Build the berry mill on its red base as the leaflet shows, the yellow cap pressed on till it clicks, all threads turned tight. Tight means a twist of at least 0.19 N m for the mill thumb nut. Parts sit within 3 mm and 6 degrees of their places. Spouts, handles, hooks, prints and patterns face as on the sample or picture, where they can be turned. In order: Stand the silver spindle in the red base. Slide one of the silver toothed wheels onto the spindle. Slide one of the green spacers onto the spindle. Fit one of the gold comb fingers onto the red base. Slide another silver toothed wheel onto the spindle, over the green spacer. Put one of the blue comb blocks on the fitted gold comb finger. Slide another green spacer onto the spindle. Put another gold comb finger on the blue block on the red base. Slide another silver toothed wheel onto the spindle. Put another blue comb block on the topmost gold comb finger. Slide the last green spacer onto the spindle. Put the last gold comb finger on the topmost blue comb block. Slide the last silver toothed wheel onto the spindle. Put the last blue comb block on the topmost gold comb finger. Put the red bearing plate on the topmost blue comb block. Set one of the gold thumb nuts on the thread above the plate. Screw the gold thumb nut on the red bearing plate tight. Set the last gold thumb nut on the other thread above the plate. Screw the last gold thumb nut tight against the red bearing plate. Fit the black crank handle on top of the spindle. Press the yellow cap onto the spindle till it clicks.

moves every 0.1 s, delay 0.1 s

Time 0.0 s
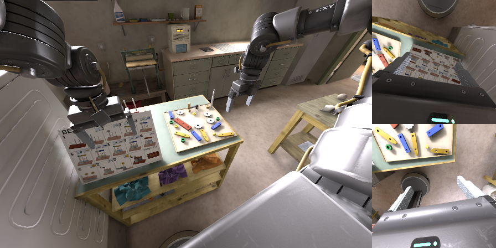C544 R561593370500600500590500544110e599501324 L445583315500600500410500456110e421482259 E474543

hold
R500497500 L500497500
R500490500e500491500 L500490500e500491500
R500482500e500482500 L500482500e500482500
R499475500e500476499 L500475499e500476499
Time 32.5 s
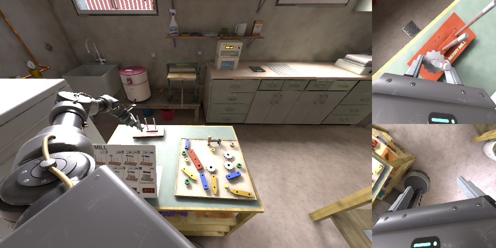C542 R653593242500600500582500442110e631502187 L418667424540588526555499417052e397573348 E535541

L500516500500500500510
L500507500500500500509
hold
L500500499
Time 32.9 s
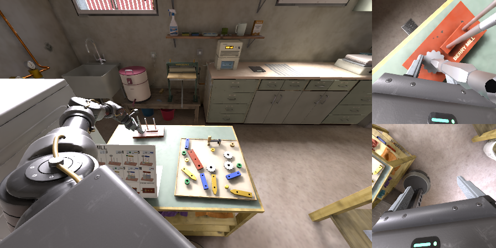C542 R653593242500600500582500442110e631502187 L418674424540588525555499416054e401579349 E535541

hold
hold
hold
L500489500
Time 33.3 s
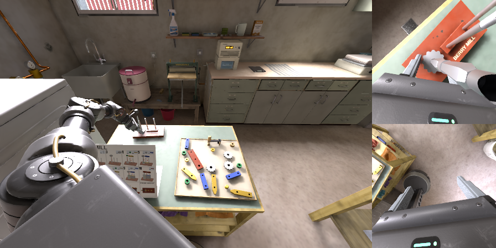C542 R653593242500600500582500442110e631502187 L418675424539588526555500417061e401579349 E535541

L500477500
L500461500
L500451500
L500445499
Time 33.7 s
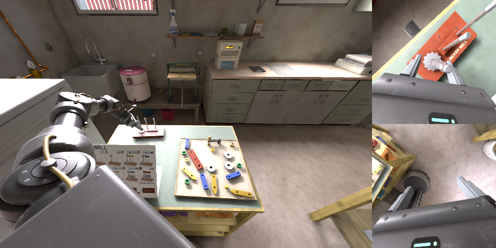C542 R653593242500600500582500442110e631502187 L418666424539588526555500417061e397572348 E535541

L500448499
L502457500
L506469501
L522481501500501500500
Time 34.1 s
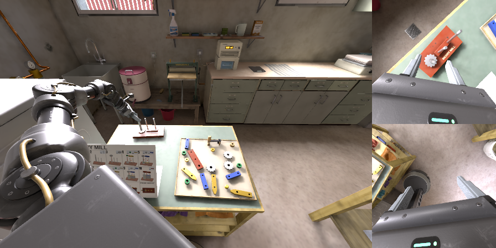C542 R653593242500600500582500442110e631502187 L418643424539588526555500417061e391562345 E535541

L538489501500502500500
L551495498
L556500493499502500476
L556504489500503500500e511497507
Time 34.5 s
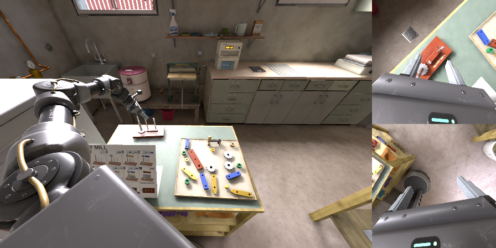C542 R653593242500600500582500442110e631502187 L432639424540588525554500416061e393560346 E535541

L555506485500503500500
L553507481500503499500
L552509477500503499500
L548511474500503500500
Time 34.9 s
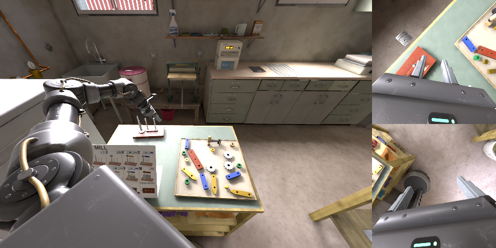C542 R653594242500600500582500442110e631502187 L458642416541588523550500413037e398560350 E535541

L548512471500503500500
L545513467500503500500
L542514464500503500500
L539516462
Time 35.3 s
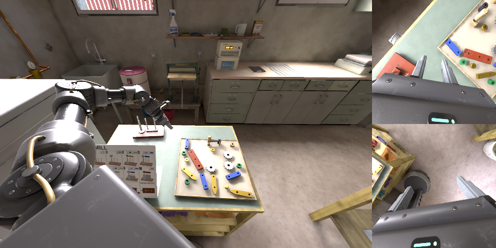C542 R653594242500600500582500442110e631502187 L478648403541588522546500411037e402563353 E535541

L536518460499502499500e514507507
L532520458500503499500e515507507
L528522459500503500500e514512506
L521523464500502500500e513513505
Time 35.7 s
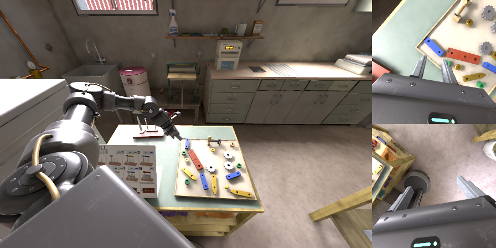C542 R653594242500600500582500442110e631502187 L492655386542588520543500410037e408566356 E535541

L515522471e512512504
L508520481500501500500e507511502
L504516489
L501509496
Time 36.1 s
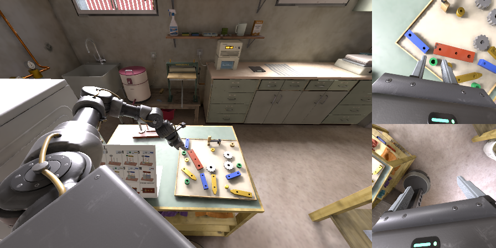C542 R653593242500600500582500442110e631502187 L498664375542588520542500409037e413571357 E535541

hold
hold
hold
L500508500500502500500
L500516500500503500500
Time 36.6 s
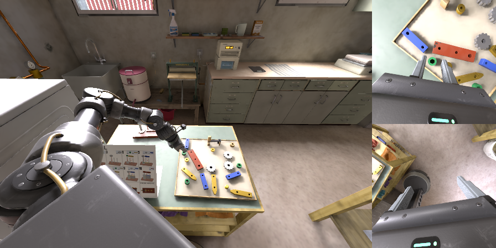C542 R653594242500600500582500442110e631502187 L498666375543588519541500409037e414573357 E535541

L500521500
L500520500500501500500
L500517500
L499512500
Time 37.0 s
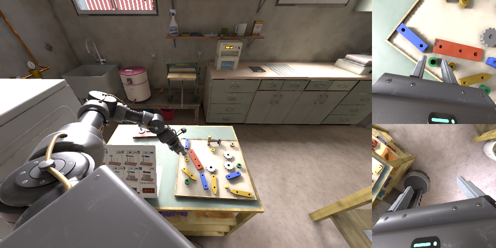C542 R653594242500600500582500442110e631502187 L498674375543588518539500408037e416577357 E535541

L500507500
hold
L500500500
L500499500500500500463
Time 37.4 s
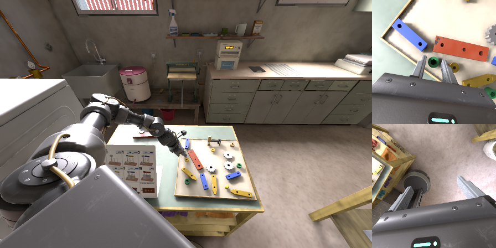C542 R653594242500600500582500442110e631502187 L498677375543588518538500408037e417579357 E535541

hold
hold
hold
hold
hold
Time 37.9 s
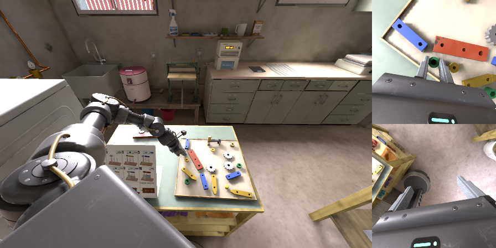C542 R653594242500600500582500442110e631502187 L498677375543588518538500408025e417579357 E535541

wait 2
L499491500
L498482501
L491476505
L482474511
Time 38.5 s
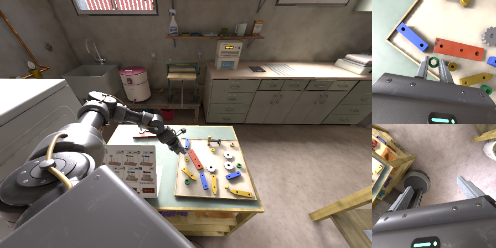C542 R653594242500600500582500442110e631502187 L498673375543588518538500408025e415577357 E535541

L471472517499501499500
L464472522
L460473524500501500500
L459475525
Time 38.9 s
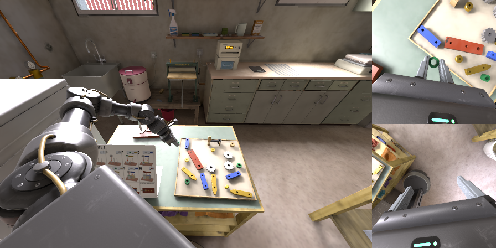C542 R653594242500600500582500442110e631502187 L485661383544588517537499407025e405570353 E535541

L460477524500502500500
L459477525
L459478525500501501500
L458479526500501501500
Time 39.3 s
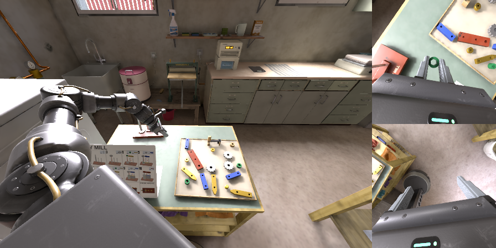C542 R653594242500600500582500442110e631502187 L470652392544588516535499406025e393565347 E535541

L458480526500502500500e489490492
L458480525
L458480526500501500500
L457481526500501501500
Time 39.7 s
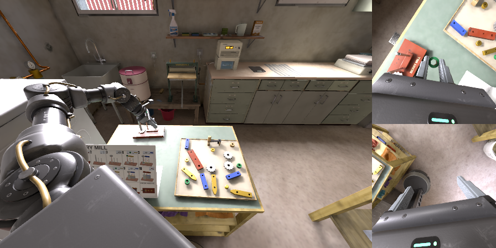C542 R653594242500600500582500442110e631502187 L450642404545588515533499406025e389561343 E535541

L458483526500501501500
L458484526500501501500
L458485526
L461488524500501501500
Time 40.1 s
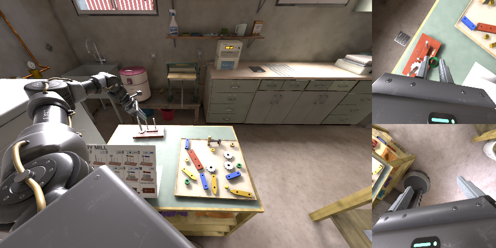C542 R653594242500600500582500442110e631502187 L432635415545588514532499405025e390559344 E535541

L468493520
L475498516500501501500
L486504510
L494509504
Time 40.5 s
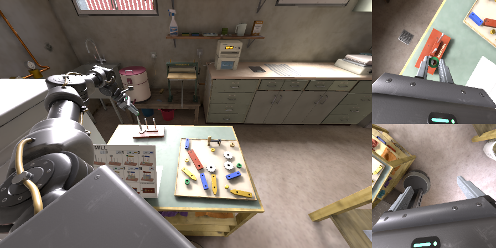C542 R653594242500600500582500442110e631502187 L419632423545588514531499405025e400558351 E535541

L498508501
hold
hold
hold
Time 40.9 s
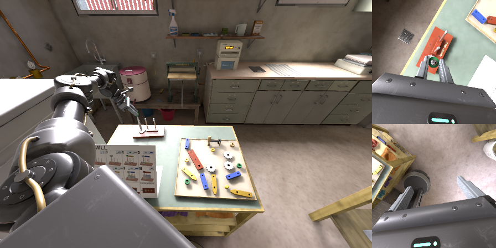C542 R653594242500600500582500442110e631502187 L418635424544589514531499405025e403559353 E535541

hold
hold
L500507500500499500500
L500514500500498499500
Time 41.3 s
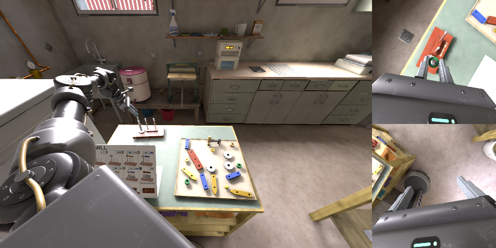C542 R653594242500600500582500442110e631502187 L418635424544589514531499405025e403559353 E535541

L500521499
L500523500
L499524500
L500523500
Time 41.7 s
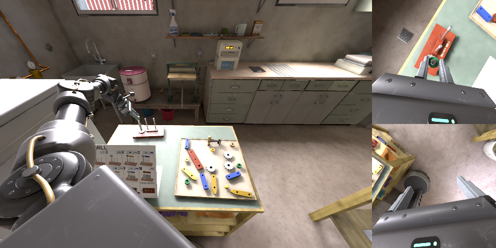C542 R653594242500600500582500442110e631502187 L419644424545588514532499405025e403563353 E535541

L500520500e500509500
L500515500
hold
L500502500
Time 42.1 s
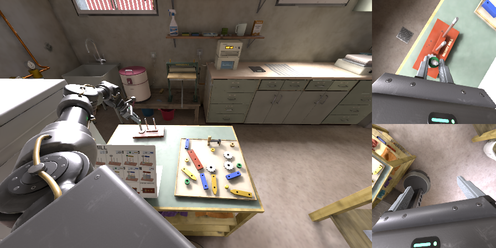C542 R653594242500600500582500442110e631502187 L418651423545588514532499405025e404567353 E535541

hold
hold
L500507500
L500515500
L500524500
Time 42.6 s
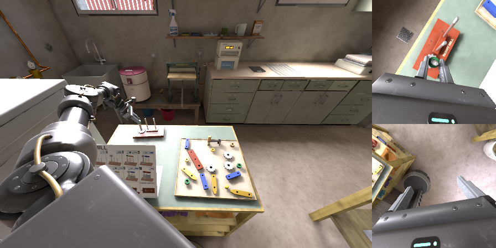C542 R653594242500600500582500442110e631502187 L418652424545588514532499405025e404568353 E535541

L500529500
L500531500
L500528500
L500521500
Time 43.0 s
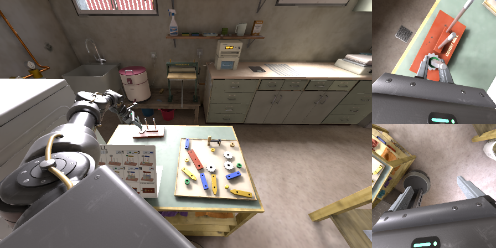C542 R653594242500600500582500442110e631502187 L418664424545588514532499405025e408577354 E535541

L500513500501500501510
L500506500501500501508
L500502500500500500500
L500500500
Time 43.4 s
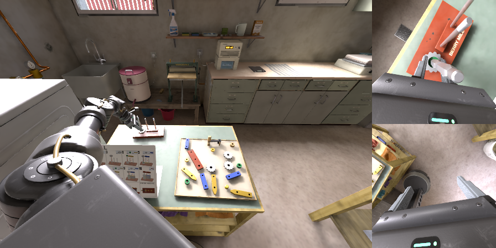C542 R653594242500600500582500442110e631502187 L418670424544589515532500405033e411582354 E535541

hold
hold
hold
R500497500 L500497500
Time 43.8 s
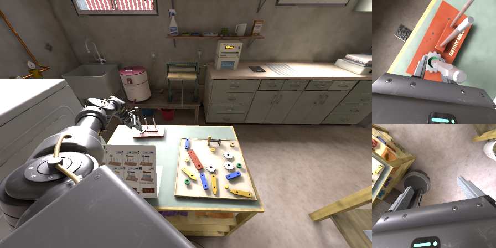C542 R653594242500600500582500442110e631502187 L418670424544588515532499405033e412582354 E535541

R500491500e500491500 L500491500e500491500
R500483500e501483500 L500483500e501483500
R500479500e501478500 L500478500e501479500
R500482499e500481500 L500481499e501481500
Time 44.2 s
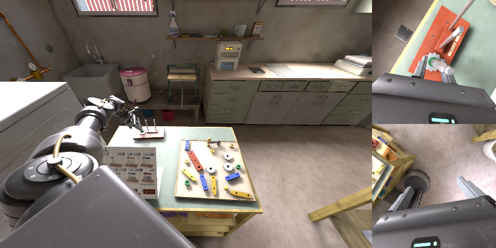C542 R653593243500600500582500442110e631503187 L418670424544588515532499405033e412583354 E535541

R500488499e500487500 L500488499e500488500
Le500495500
hold
hold
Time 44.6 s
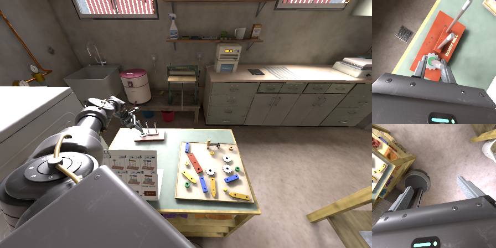C542 R653594242500600500582500442110e631502187 L418671424544588515532500405033e412583354 E535541

L500499500
hold
L499495500
L500487500
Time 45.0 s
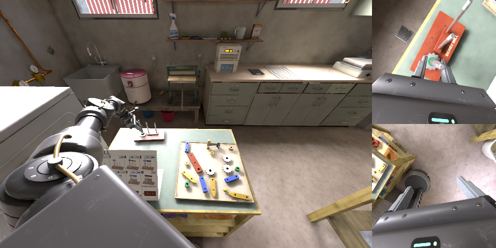C542 R653594242500600500582500442110e631502187 L418670424544588514532499405033e412582354 E535541

L500475500
L500463499
L500455499
L500454499
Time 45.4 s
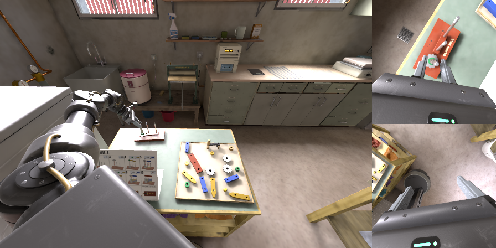C542 R653594242500600500582500442110e631502187 L418659424544588515532500405033e406574353 E535541

L503461496500502500500
L508472490500504501500
L514486481499507501500
L522499470499510501500
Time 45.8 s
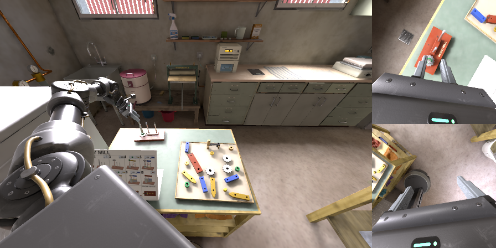C542 R653594242500600500582500442110e631502187 L420644421544589514529500404033e399563351 E535541

L527511463499512502500
L528518462500513502500
L527524463499513502500
L526529466499513502500
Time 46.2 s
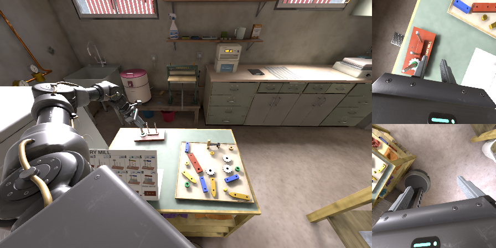C542 R653594242500600500582500442110e631502187 L431649406543590505512500401033e391562345 E535541

L522530471500512502500
L517528478500510501500
L511523484500507500500
L506518491500504500500
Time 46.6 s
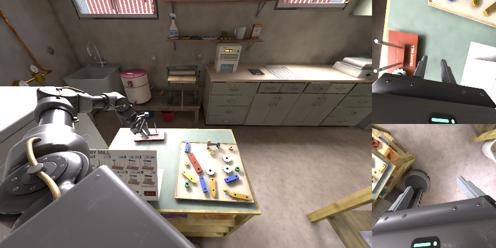C542 R653594242500600500582500442110e631502187 L440661395541591498495500400033e391565345 E535541

L502512496500502500500
L501506498
hold
L500500500
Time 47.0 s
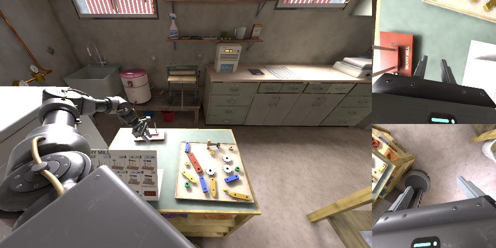C542 R653594242500600500582500442110e631502187 L441666393541591497493500400033e392567346 E535541

hold
B500500496
B500500484
B500500466
R501500498 L502499500500501501500 B500500449
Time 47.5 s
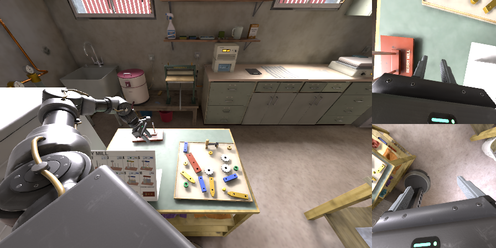C542 R653594242500600500582500442110e632502189 L441666393541591497493500400033e391567344 E535541

B500500440
R502501497 L503499499 B500500438
L501499499500500500500 B500500445
L499500500 B500500457
